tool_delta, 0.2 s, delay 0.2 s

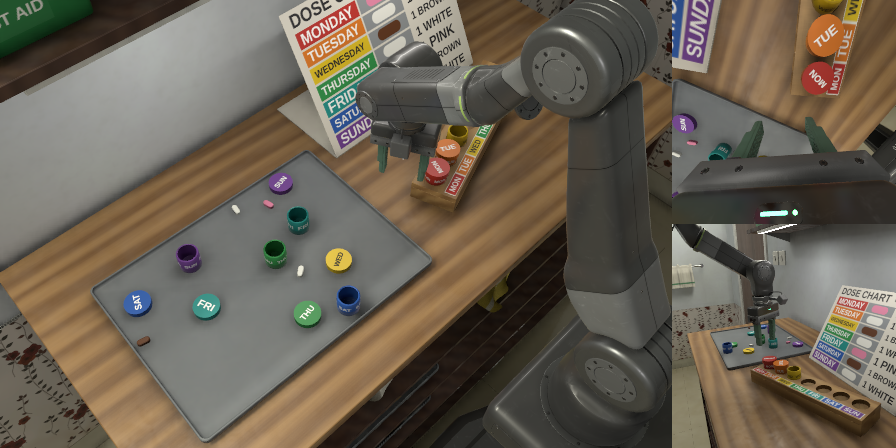R 105 905 770, 0 100 0, 95 0 -31, 60. Base. Camera 1856, -1 81 58, 100 2 0

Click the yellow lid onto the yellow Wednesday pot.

R405457502500499489500 B500500500
